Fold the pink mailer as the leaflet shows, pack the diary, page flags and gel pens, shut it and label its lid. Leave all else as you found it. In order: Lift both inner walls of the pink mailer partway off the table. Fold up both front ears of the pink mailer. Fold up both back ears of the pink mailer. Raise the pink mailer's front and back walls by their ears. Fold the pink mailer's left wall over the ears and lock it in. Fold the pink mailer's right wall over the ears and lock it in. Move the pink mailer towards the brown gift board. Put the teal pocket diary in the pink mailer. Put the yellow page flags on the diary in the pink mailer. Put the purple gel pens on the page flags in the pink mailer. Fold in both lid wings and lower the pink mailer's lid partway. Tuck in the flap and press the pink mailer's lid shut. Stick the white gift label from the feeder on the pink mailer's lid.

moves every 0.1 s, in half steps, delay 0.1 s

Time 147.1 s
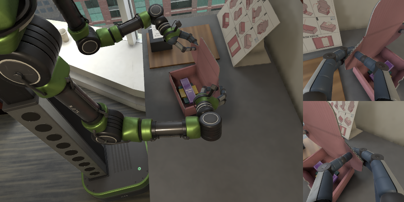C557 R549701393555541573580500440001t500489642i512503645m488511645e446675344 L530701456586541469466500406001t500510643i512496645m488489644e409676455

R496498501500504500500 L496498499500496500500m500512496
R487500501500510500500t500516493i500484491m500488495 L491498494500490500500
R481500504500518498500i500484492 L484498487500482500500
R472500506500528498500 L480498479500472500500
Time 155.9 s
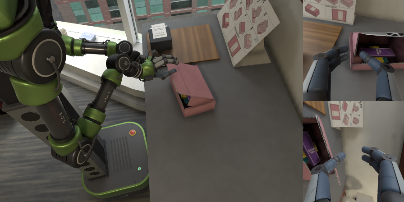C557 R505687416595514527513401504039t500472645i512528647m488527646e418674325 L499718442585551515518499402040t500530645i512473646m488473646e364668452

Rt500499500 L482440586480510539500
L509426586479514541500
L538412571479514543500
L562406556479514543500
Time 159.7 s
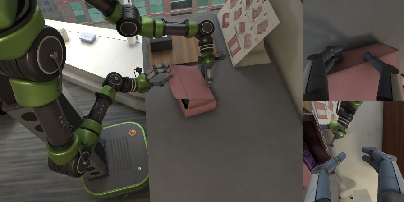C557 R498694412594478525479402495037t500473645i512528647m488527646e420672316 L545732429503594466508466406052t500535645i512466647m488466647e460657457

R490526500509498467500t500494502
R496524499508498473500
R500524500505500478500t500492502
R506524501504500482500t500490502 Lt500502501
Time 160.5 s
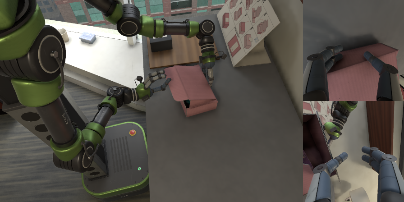C557 R496702412587458525459409489035t500475645i512528647m488527646e421674321 L546732429504594466509466406052t500534646i512466647m488465647e461657457

R531524507498502512500t500488501
R529522506493502523500
R527518508491500535500t500496500
R523516507489500541500t500499500
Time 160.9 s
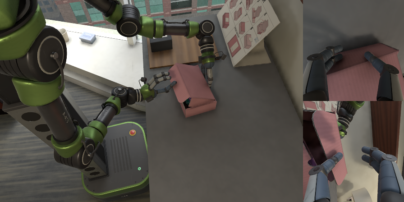C557 R501706413590465525466406491046t500465646i512528647m488527646e420674323 L545732429503594466508466406053t500536646i512466647m488466646e460657457

R521514506490500539500t500499500
R515508505494500529500t500499501 Lm500499501
Rt500497501
Rt500496501 Lt500501500
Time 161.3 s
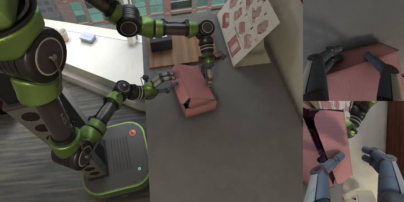C557 R504709414595485526485401496039t500471645i512528647m488527646e419674322 L545732429503594466508466406053t500536646i512466647m488465646e460657457

Lt500501499
hold
hold
R510500500496500511500
R518500500493500523500
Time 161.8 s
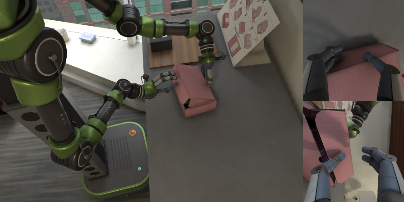C557 R505709414596487526487401497039t500472645i512528647m488527646e418674322 L545732429503594466508466406053t500536645i512466647m488465647e460657457

R527502499491500535500t500494502 Lm500501500
R529504500489500543500t500493502 L494498499500502500500
R530508502488500547500 Lt500501501
R530510504488498547500 Lt500500501
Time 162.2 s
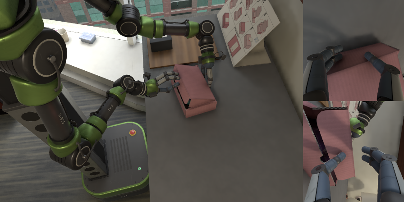C557 R508710414596506526506400502039t500471646i512528647m488527646e417674325 L545732429503594466508466406053t500536645i512466647m488465647e460657457

R529512508488498547500
R527512508489498545500
R513518505491500535500t500498500
R500520502495500523500t500500499
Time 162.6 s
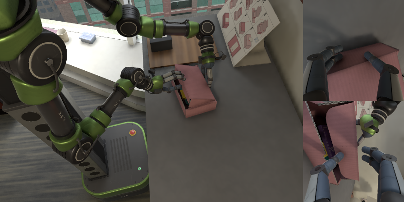C557 R512713415591532525531405509044t500466647i512528647m488527646e418675332 L545732428503594466508466406053t500536646i512466647m488466647e460657457

R490524500497500516500t500501499
R484524497497500514500t500502500
R482520496494500521500t500501500i500499500
R482516496491500531500t500505499i500496499m500496500
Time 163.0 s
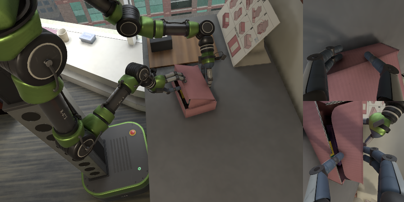C557 R511717415588542524540409511044t500467646i512529647m488529646e419676333 L545732428503594466508466406053t500536646i512466647m488466647e460657457

R484516497491500535500t500509498i500492498m500493499
R484518497491500533500t500510497i500491498m500492498 L496500501
R482528496493500525500t500507498
R483534494m500495499
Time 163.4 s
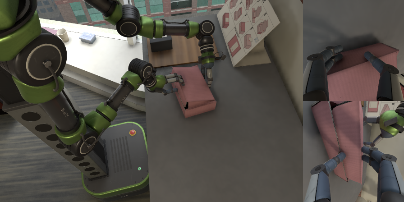C557 R509720414579557522555418516032t500476644i512525646m488525646e421676337 L544732428502594466507466406053t500536646i512466647m488466647e460658457

R484538497498500508500t500495502i500504501m500504501
R489538496i500505501m500505502
R490536498i500505501m500506502
R494536499i500503501
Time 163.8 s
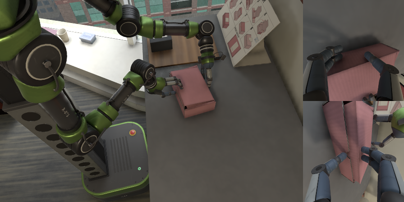C557 R506726413576561521559421517038t500472645i512528647m488528647e421676336 L544732429502594466507466406053t500536646i512466647m488466647e460658457

R496534499i500502500
R498530500
R498522500i500499500m500499500
Rm500498499
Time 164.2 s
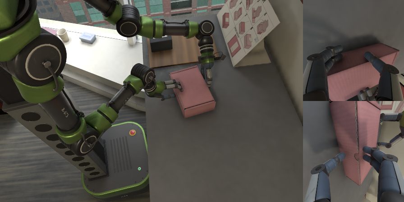C557 R506731413576561521559421517042t500472645i512531647m488531648e421676336 L544732429502594466507466406053t500536646i512466647m488466647e460657457

R498504500i500498500
Ri500497500m500497499
Ri500496499m500496499
Ri500495499m500495499
R498494500t500505500i500499500m500499500 L498490500t500491500i500509500m500509500
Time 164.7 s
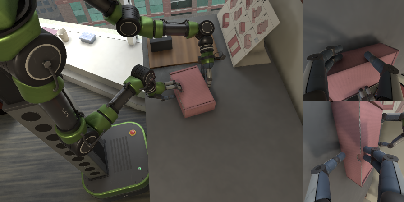C557 R506732413576561521559421517042t500472645i512531647m488531647e421676336 L544732429502594466507466406053t500536646i512466647m488466647e460657457

R498480500 L498476500t500488500i500512500m500513500
R498460498t500505500 L499454504500500498500t500488500i500512500
R500440498500502502500t500505500 L503430513504502493500t500493498i500505499m500506499
R503434495503508505500t500505499i500495499m500495499 L515430538508508481500t500497500i500503500m500503500
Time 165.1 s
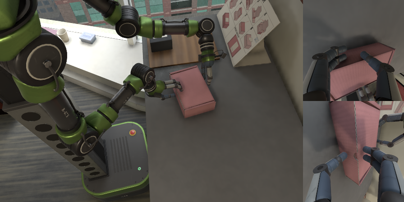C557 R506727413576562521560421517036t500477645i512530647m488531647e421676336 L545727429503594466507466406029t500524646i512477647m488477647e458659457

R506440489508518512500t500502500i500496500m500496500 L534454572514516462500t500494498i500505498m500505498
R512452482512528519500i500490500m500489500 L546482604519526449500t500499500i500501500m500501500
R517464479515534526500t500508498i500494499m500494499 L550500623523530439500
R519472475517538528500t500500501i500497500m500498500 L548502631525534438500t500502501
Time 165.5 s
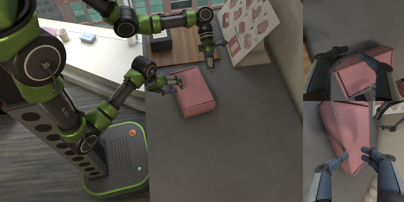C557 R507719411572567515568426505025t500481645i512523647m488523647e422676338 L551721443523594474489475404024t500521645i512480646m488480646e456660461

R519478475517540528500t500502499i500497499m500498499 L542500631527536438500
R517482475517540528500t500506497i500492498m500492498 L534496630529538439500
R517486475517540528500t500499500i500499500m500499500 L527492626529540439500
R519488475517540528500t500503499i500497499m500497499 L519490625531542441500
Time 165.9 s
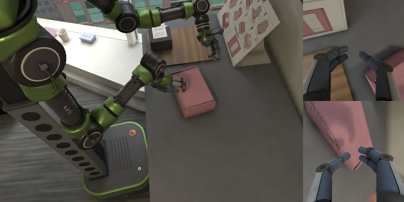C557 R510716407563577507577439482015t500486643i512518645m488518645e425677343 L558721465549585480464498407026t500522645i512479646m488479646e455659468

R519490475517538528500t500494502i500502501m500501501 L511488621530542443500
R521492476517538528500i500501501m500500501 L504488617531544447500
R522494474519538528500 L497486614531546447500
R524496474519538528500t500498501 L487486610533548450500
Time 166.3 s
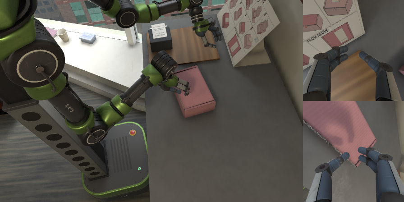C557 R514715403551586502579454460022t500480645i512520646m488519646e430677346 L560719484568570479447527420026t500522645i512479646m488479646e454658475

R524498474518538530500 L478488606533552452500
R526498475518538530500 L467488601532554454500
R526498475518538530500 L458488595532556456500
R528498475520536531500 L448490591531556458500
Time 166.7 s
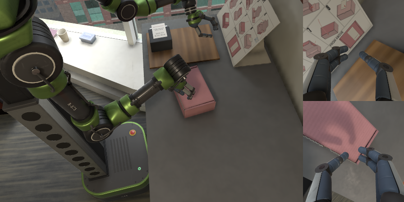C557 R518715399536593502575472440023t500480646i512520646m488519646e435676348 L556717501577556468438555444026t500522645i512479646m488479646e453656483

R528500473521536529500 L439492585531558459500
R529498471521536529500 L430494579531560461500
R529498467520536531500 L421498573530562465500
R529496467522534531500 L412502567529562467500
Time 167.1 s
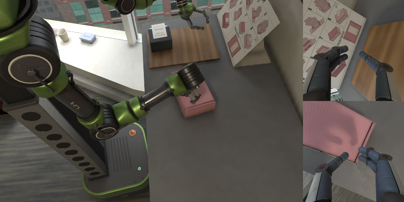C557 R522715395521598507564492424023t500480646i512520646m488519646e441675349 L546716514575546452439575476026t500522645i512479646m488479646e451653492

R530496465524534532500 L405502564529564469500
R532494464524532530500 L396506558529566471500
R531492459524532530500 L388508554526568473500
R531488458524530530500 L381510551524568474500
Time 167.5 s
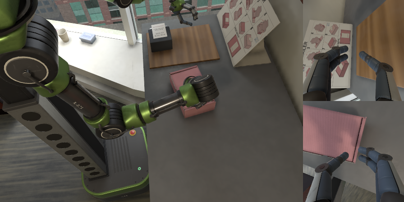C557 R528714389504598519546515413023t500480646i512520646m488519646e448674348 L528718525559543432451587513026t500522645i512479646m488479646e448651499

R530486453526530530500 L374512545523570476500
R530484453524528530500 L367512542521570478500
R526482452523526525500 L364512537519572479500
R520484463518520520500 L365512531516570481500
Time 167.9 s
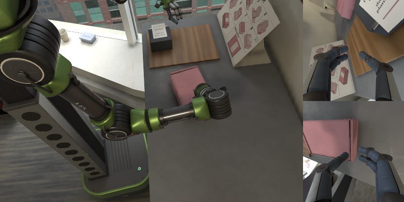C557 R532712383493595531531532410023t500480646i512520646m488519646e455673345 L509720531539545420469588535026t500522645i512479646m488479646e443650504

R511490476 L370512524513564484500
L388510517511554488500
L414508513508542491500
L443504507505528495500
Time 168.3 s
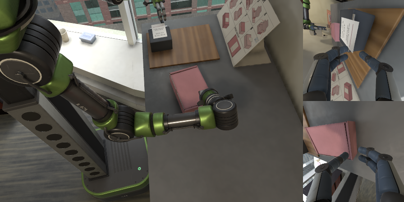C557 R533711381490593536524537411023t500480646i512520646m488519646e457672344 L490722534516549414490587548026t500522645i512479646m488479646e438653505

L467502501503516496500
hold
hold
L498496498
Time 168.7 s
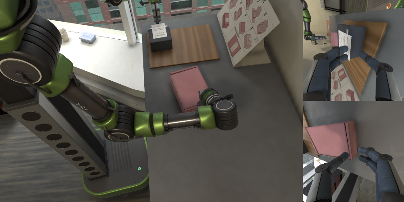C557 R533711381490593536524537410023t500480646i512520646m488519646e457672344 L486722535510549414494587549026t500522645i512479646m488479646e436653504

hold
hold
hold
R496498497
L499496496
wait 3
L501498488
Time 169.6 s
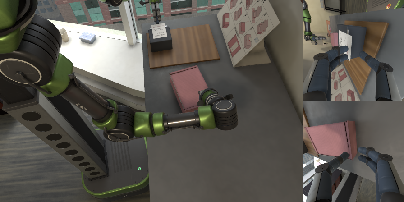C557 R533711381490593536524537410023t500480646i512520646m488519646e456672344 L486722534510549414494587549026t500522645i512479646m488479646e436654504

L501498478502500500500
L503498468
L502498464
L502498464
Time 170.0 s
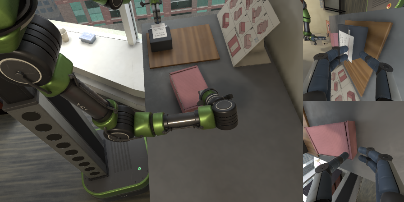C557 R533711381490593536524537410023t500480646i512520646m488519646e456672344 L487722531510550414494586550026t500522645i512479646m488479646e435657500

L501498465
L501498476
hold
hold
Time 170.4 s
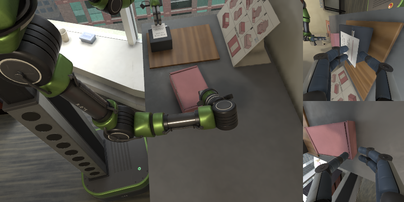C557 R533711380490593536524537410023t500480646i512520646m488519646e456672344 L487722526510550414494586550026t500522645i512479646m488479646e434660496

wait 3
Lt500496500i500503500m500504500
L498498498t500495500i500504500m500505500
Lt500495500i500504500
Lt500495500i500504500m500505500
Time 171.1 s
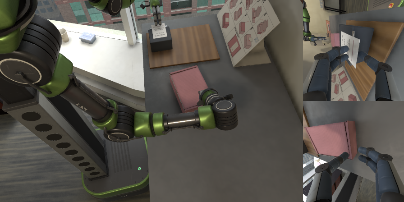C557 R533711380490593536524537410023t500480646i512520646m488519646e456672344 L487722526510550414494587550020t500519645i512482646m488483646e434660496

Lt500495500i500504500m500505500
Lt500495500i500504500m500505500
Lt500495500i500504500m500505500
Lt500495500i500504500m500505500
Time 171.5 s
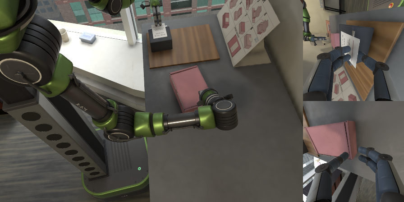C557 R533711381490593536524537410023t500480646i512520646m488519646e456672344 L487722526510550414494587550009t500513645i512486646m488488647e434660496

Lt500495500i500504500m500505500
Lt500495500i500505500m500505500
Lt500496500i500505500m500501500
Lt500500499i500505500
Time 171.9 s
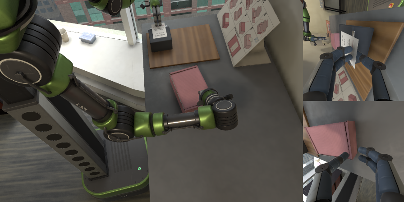C557 R533711381490593536524537410023t500480646i512520646m488519646e456672344 L487722526510550414494587550000t500508646i512491647m488491647e434660496

L498496498t500498499i500501500m500503499
L498490500t500493497i500503498m500507497
L498484500t500487495i500506497m500510496
L498476500t500486493i500509495m500512495
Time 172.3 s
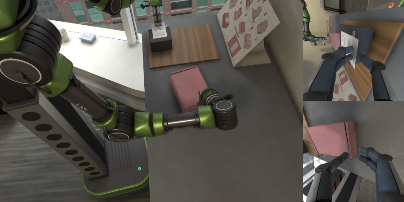C557 R533711380490593536524537410023t500480646i512520646m488519646e456672344 L487721526510550414494587550000t500507645i512491647m488492647e434660496

L498470502t500488494i500510495
L498464502
L498458502m500512495
L498456498t500491496i500510496
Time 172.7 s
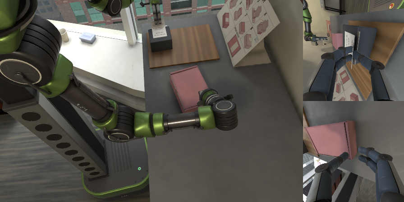C557 R533711380490593536524537410023t500480646i512520646m488519646e456672344 L487716527510550414494586550000t500505644i512492646m488493647e433661495

L499454496
L499458496
L499462496
L498474498
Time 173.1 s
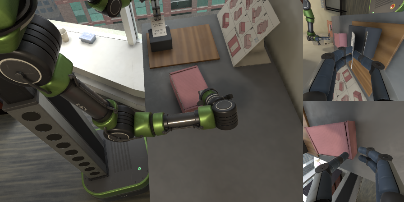C557 R533711381490593536524537410023t500480646i512520646m488519646e456672344 L487710526510550414494586550000t500505644i512492646m488493647e433661494

L498484498
hold
hold
hold
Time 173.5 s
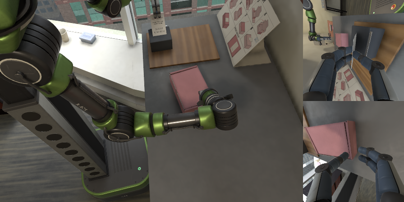C557 R533711381490593536524537410023t500480646i512520646m488519646e456672344 L487708526510550414494586550000t500505644i512492646m488493647e433661494

L504486491502496498500
L510474482505492497500
L520452465509484496500
L527438450512478492500
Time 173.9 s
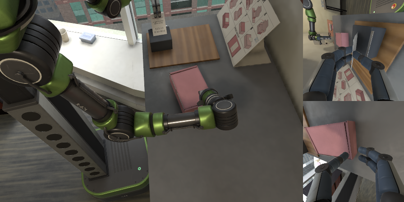C557 R533711381490593536524537410023t500480646i512520646m488519646e456672344 L488706525513551415493586551000t500505644i512492646m488493647e432663492

L536428434514470491500
L541430423515466489500
L543438411512462490500
L545448403510460490500
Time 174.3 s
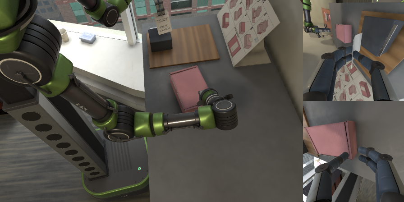C557 R533711380490593536524537410023t500480646i512520646m488519646e456672344 L495696515529557423488582557000t500505644i512492646m488493647e427669481

L544458397508458491500
L543466394508458493500
L541474392505458497500
L539480390504460499500
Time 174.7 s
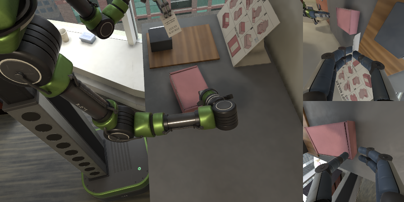C557 R533711380490593536524537410023t500480646i512520646m488519646e457672344 L504689497549560437477579557000t500505644i512492646m488493647e421674468

L540488388504460501500
L540496388505460503500
L542506388507460504500
L543512391508460502500
